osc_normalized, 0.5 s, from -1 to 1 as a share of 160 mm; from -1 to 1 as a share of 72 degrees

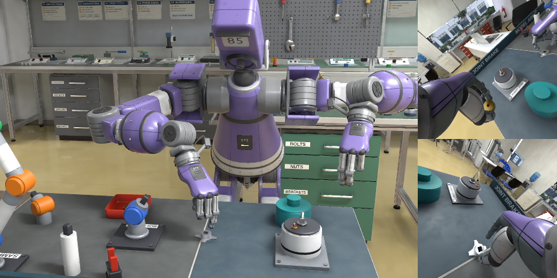R 548 -64 52, 0 -1 -100, 78 63 0, 23, tips 15 20 124, 15 73 126, 7 43 75, -10 41 66. L 485 276 149, 0 0 -100, -96 27 0, 21, tips 15 -28 124, 23 -65 125, 6 -64 125, -10 -43 56. Base. Camera 1545 90 558, -95 -14 -29, -14 99 -1

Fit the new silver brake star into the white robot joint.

[0.003, 0.000, -0.190, 0.005, -0.004, -0.007, 0.70, -0.001, 0.039, 0.000, 0.000, -0.039, 0.000, 0.000, 0.000, 0.000, 0.000, 0.000, 0.000, 0.000, 0.000, 0.000, 0.000, 0.000, 0.000, 0.87, 0.000, 0.000, 0.000, 0.000, 0.000, 0.000, 0.000, 0.000, 0.000, 0.000, 0.000, 0.000, 0.000, 0.000, 0.000]
